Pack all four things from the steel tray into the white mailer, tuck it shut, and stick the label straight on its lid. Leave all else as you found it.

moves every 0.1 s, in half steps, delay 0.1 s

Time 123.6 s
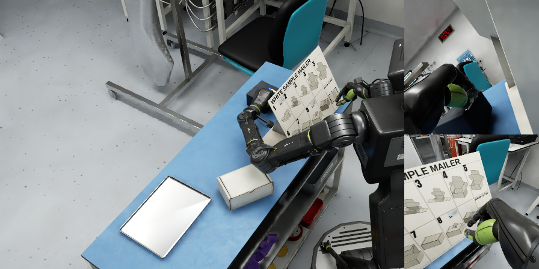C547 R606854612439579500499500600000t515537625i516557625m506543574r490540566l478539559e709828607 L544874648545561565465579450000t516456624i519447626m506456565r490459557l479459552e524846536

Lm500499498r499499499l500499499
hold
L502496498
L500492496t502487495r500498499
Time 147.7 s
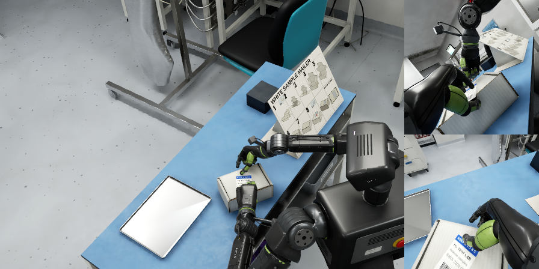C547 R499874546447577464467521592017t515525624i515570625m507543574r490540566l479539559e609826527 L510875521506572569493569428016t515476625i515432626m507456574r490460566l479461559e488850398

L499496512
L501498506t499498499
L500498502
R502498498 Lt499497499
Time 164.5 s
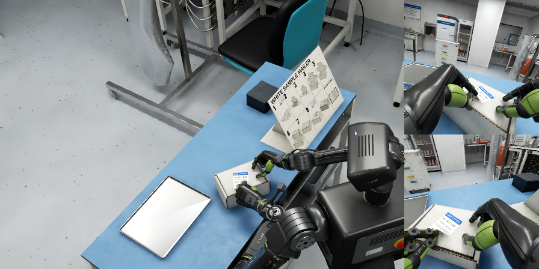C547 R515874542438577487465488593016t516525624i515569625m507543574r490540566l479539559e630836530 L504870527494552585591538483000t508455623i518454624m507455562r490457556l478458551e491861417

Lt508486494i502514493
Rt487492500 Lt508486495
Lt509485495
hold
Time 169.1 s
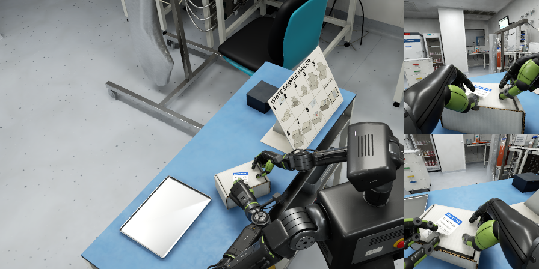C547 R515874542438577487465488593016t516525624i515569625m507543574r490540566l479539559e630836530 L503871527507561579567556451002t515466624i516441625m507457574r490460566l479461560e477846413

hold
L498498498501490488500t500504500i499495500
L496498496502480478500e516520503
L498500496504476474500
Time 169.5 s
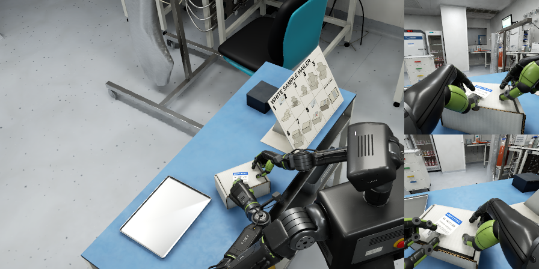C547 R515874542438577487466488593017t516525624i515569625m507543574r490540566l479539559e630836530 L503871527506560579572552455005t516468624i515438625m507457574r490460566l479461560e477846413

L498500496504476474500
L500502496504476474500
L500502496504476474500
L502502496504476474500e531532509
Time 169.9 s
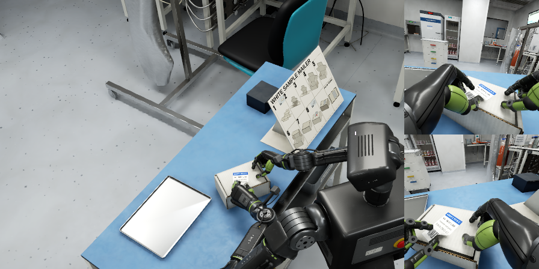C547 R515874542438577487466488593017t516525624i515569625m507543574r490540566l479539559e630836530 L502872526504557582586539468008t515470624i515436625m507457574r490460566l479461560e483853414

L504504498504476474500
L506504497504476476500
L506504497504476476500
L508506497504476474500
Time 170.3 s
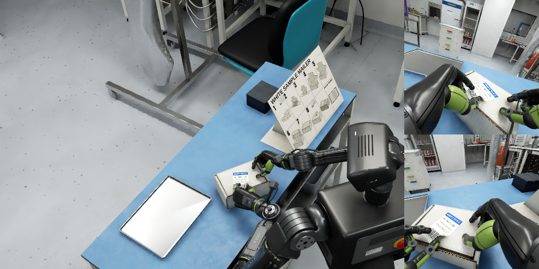C547 R515874542438577487466488593017t516525624i515569625m507543574r490540566l479539559e630836530 L502873525500554584597520488008t515470624i515436625m507457574r490460566l479461560e491860416

L510508497504478476500e537526513
L508504497503486486500
hold
hold
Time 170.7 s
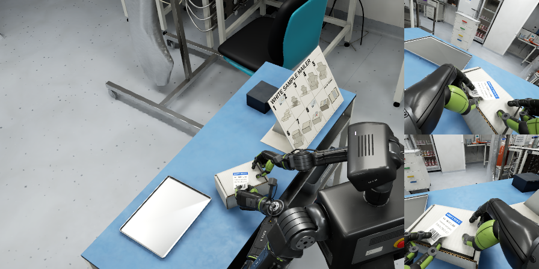C547 R515874542438577487466488593017t516525624i515569625m507543574r490540566l479539559e630836530 L504874525496552585600506501008t515470624i515436625m507457574r490460566l479461560e498865418

hold
Lt500496500i501504500
hold
Li501504500
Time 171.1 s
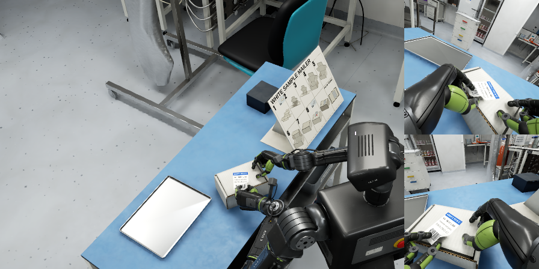C547 R515874542438577487466488593017t516525624i515569625m507543574r490540566l479539559e630836530 L504874525496553585600506501007t515469624i515437625m507457574r490460566l479461560e498866418

Lt500497500i500504500
Lt500497500i500504500
Lt500497500i500504500
Lt499497500i500505500
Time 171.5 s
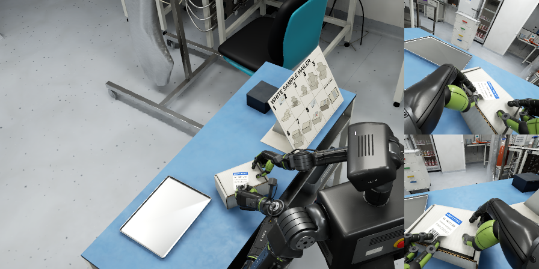C547 R515874542438577487466488593017t516525624i515569625m507543574r490540566l479539559e630836530 L504874525496553585600506501000t516464624i516443625m507457574r490460566l479461560e498866418

Lt499497500i500505500
Lt500496501i501505500
Lt500496500
L500500502498500502500t500495500i500501500
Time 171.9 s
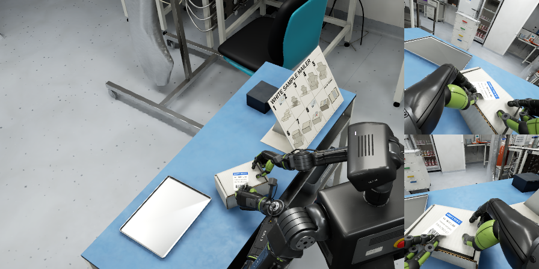C547 R515874542438577487466488593016t516525624i515569625m507543574r490540566l479539559e630836530 L504874525496552585600506501000t515461625i516447626m507457574r490460566l479461560e498866418

L501498506495502507500t501493497i501508497r500500499l500500499
L503496508491504511500t502486495i503516494m500500497r500500497l500500497
L503494508491506513500t503481492i505523490
L503492508491510517500i503522490m500500497r500500497l501500497
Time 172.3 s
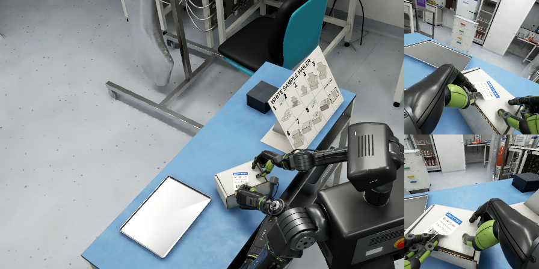C547 R515874542438577487466488593016t516525624i515569625m507543574r490540566l479539559e630836530 L504874525495556582599511499000t515460624i519449626m507457572r490460564l479461558e498866419

L503492510492516523500t503480492m500500497r500500497
L505494510490520527500t505480492i504520491m500500497r500500497l501499498
L505494508489522529500m500500497r500500497l500500498
Rt487490500 L505496508488522527500m500500497r500500497l500500498e462474503
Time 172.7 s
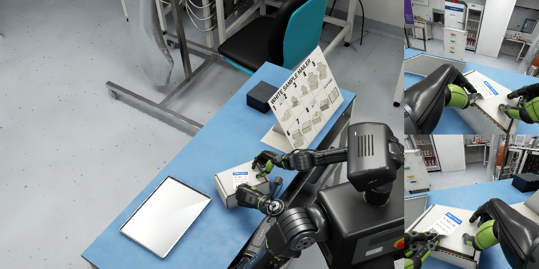C547 R515874542438577487466488593016t516525624i515569625m507543574r490540566l479539559e630836530 L504873526494561579595528486000t513460624i517450625m507457569r490460561l479460555e494863420

L505496508488522527500
L505496508488524525500m500500497r500499498l500499498
L503496508486526523500
Rt487489500 L503496508486526523500
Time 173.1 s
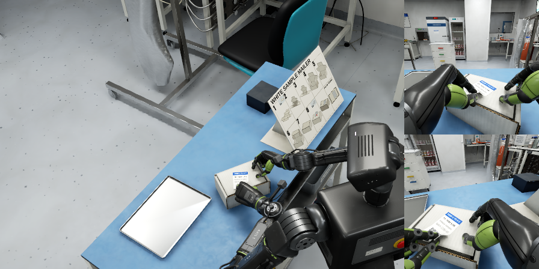C547 R515874542438577487466488593016t516526624i515569625m507543574r490540566l479539559e630836530 L504873527494567574584543467000t514460624i517450625m507457565r491459558l479460552e486858420

L503496506486526523500m500499498r499499499l500499499
L505496506486528521500
Rt487488500 L505496506484528520500
L505498506482528520500m500499500r500499499
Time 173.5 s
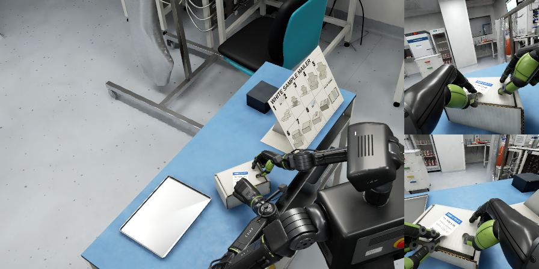C547 R515874542438577487466488593016t516526624i515569625m507543574r490540566l479539559e630836530 L505872527496574567568551447000t515460624i517450625m507456563r490458557l478459551e479850420

L503498506482528520500
L503498506481528518500
L502498504481528518500
Rt486488500 L502498504481528518500
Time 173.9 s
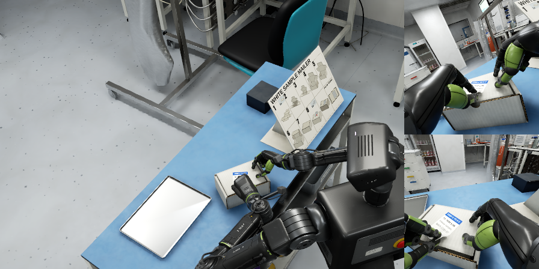C547 R515874542438577487466488593016t517525624i515569625m507543574r490540566l479539559e630836530 L505872527497582557548551429000t515460625i517450625m507455563r490458556l478459551e472842421

R506520497t486487500 L502498504481530516500
L502498504479532514500
L500498502479532514500
L500498502485524509500t502482492i503518492r500499500
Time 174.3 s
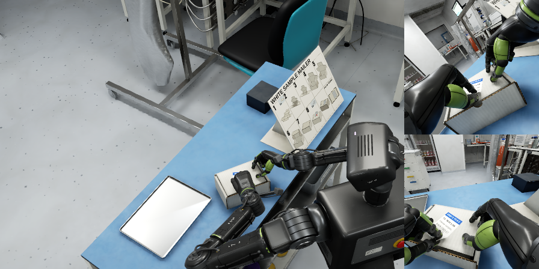C547 R515874542438577487466488593016t516525624i515569625m507543574r490540566l479539559e630836530 L505872528498588547527546415000t516460625i517450625m507455563r490458556l478459551e466832423

L500498500492512505500t502483493i503516493
Lt502481492i503518492
Lt502479491i503519491
hold
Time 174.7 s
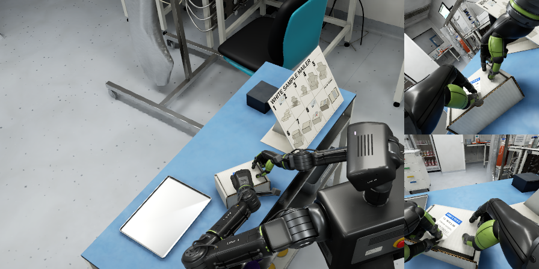C547 R515874542438577487466488593016t517525624i515569625m507543574r490540566l479539559e630836530 L505873528499591541515541410000t516460624i517450625m507455563r490457556l478459551e464828424

Rt486487500 Lt503471486i505528485
Lt504467483i507531482
R506522497 L500498500
R506526497 L500496502i507531482
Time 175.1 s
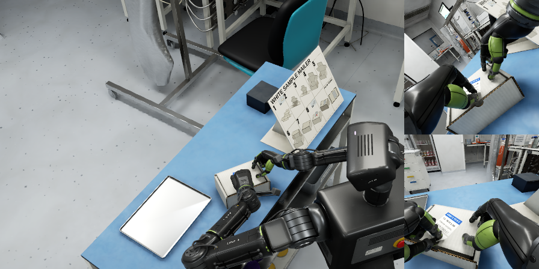C547 R515874542438577487466488593016t517525624i515569625m507543574r490540566l479539559e630836530 L505872528499591541515541410000t516460624i517450625m507455563r490457556l478459551e464828424

R506528497t486487500e498506496 L500496502
R506530497 L500494504
R506532495 L501492506t504470485i506528484
L501492506t505467483i507531482
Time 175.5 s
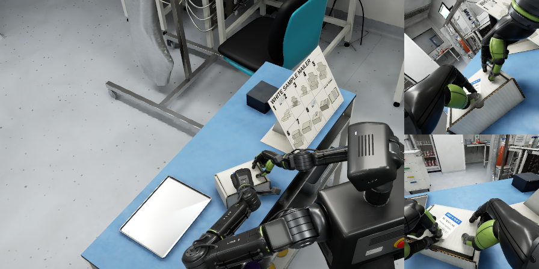C547 R515874542438577487466488593016t518525624i515569625m507543574r490540566l479539559e630835530 L505872529499591541515541410000t515460624i517451625m507455563r490457556l478459551e464828425

R504530496t484486500 L500492504t503474488i505525487m500500499r500500499l500499499
L500492504t502482493i503517493r500499499
L500490504t502485495i503515494
L500490502e494488505
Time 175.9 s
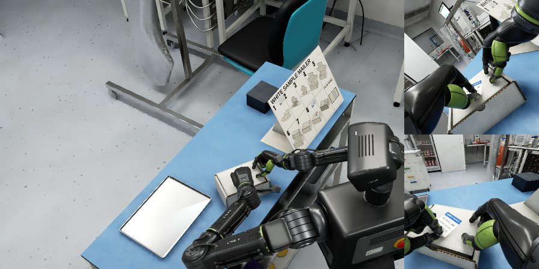C547 R515874542438577487466488593016t518525624i515569625m507543574r490540566l479539559e631835530 L505871529499591541515541410000t515459624i517450625m507455562r490457556l478458550e464828426

Rt483485499 L500490502t502484494e494488505
L500490504e498496502
L500492504
L500492502
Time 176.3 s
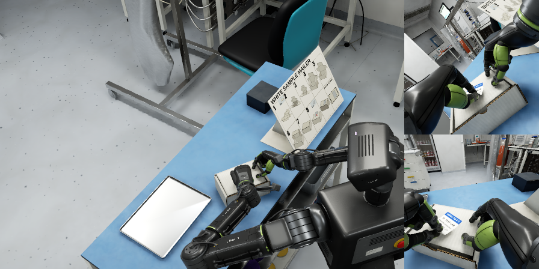C547 R515874542438577487466488593016t518525624i515569625m507543574r490540566l479539559e631835530 L505868530499591541515541410000t515460625i517450625m507455562r490456555l478458550e464826427

Rt482486500 L500494502
hold
hold
hold
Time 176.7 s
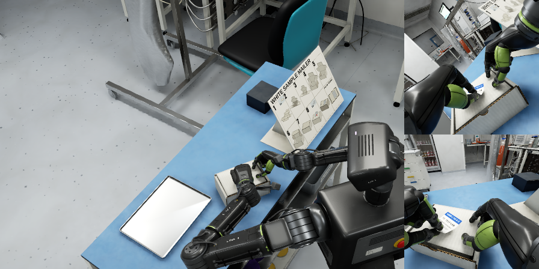C547 R515874542438577487466488593016t518525623i515569625m507543574r490540566l479539559e631835530 L505868530499591541515541410000t515460625i517450625m507455562r490456555l478458550e464826427

Rt481486500 L500494504
L501490510
L501488512
L499490512
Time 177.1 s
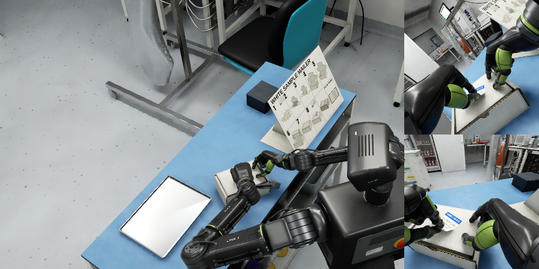C547 R515874542438577487466488593016t518525624i515569625m507543574r490540566l479539559e631835530 L505866532499591541515541410000t515460624i517450625m507455562r490456555l478458550e464826428

L499490510
Rt481485500 L499488508
Rt480485500 L501488506t501482493i503516493m500500501r499501500
L500486504t502479491i504520491
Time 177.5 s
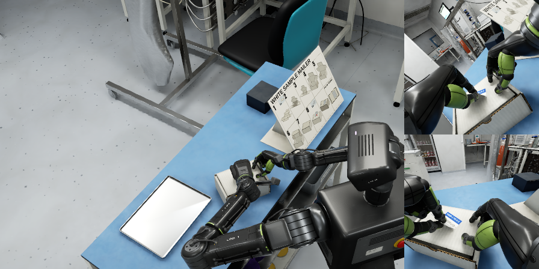C547 R515874542437577487466488593016t518525624i515569625m507543574r490540566l479539559e631835530 L505865533499591541515541410000t516460625i517450625m507455562r490456555l478458550e464827430

L502486502t502484494i503515494
L500486504
L500486504
L501484506
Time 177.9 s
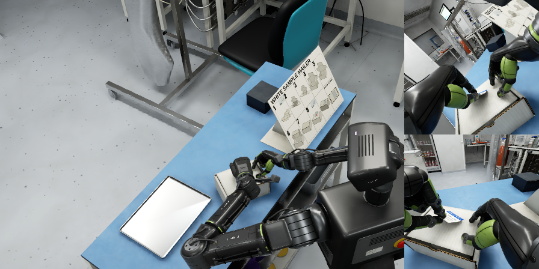C547 R515874542437577487466488593016t517525625i515569625m507543574r490540566l479539559e631835530 L505862534499591541515541410000t515460624i517450625m507455563r489457555l478458550e463826430

Rt480485498 L501482508
L503482508
L503482506
L502480504
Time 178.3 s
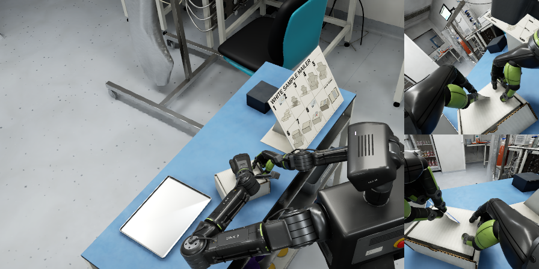C547 R515874542437577487466488593016t517525624i515569625m507543574r490540566l479539559e631835530 L505858535499591541515541410000t515460624i517450625m507455563r489457555l478458550e463825432

Rt480485499 L500482502
L500486500
hold
hold
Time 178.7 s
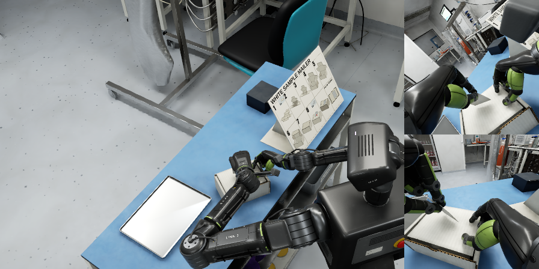C547 R515874542437577487466488593016t517525624i515569625m507543574r490540566l479539559e631835530 L505855536499591541515541410000t515460624i517450625m507455563r489457555l478458550e463824432

hold
R504514496 L502500500506494501500
R502500498 L504502500514486503500
R504490502 L508506499520482504500
